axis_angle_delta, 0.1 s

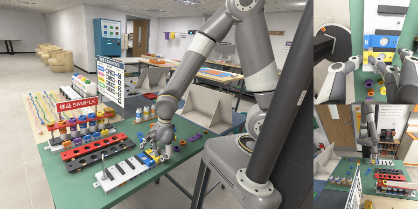R 287 285 845, 4 2 -100, 94 35 4, 9, tips 0 -18 176, 30 98 175, 0 15 178, -30 98 175. Base. Camera -275 549 1347, 86 -35 -37, -35 -94 8

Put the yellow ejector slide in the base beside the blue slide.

position: 0.0 0.0 0.3; gripper: 1.2; thumb: 0.0 -0.2 0.0; index: 0.0 0.1 0.0; middle: 0.0 0.2 0.0; ring: 0.0 0.1 0.0
base: 0.0 0.0 0.0
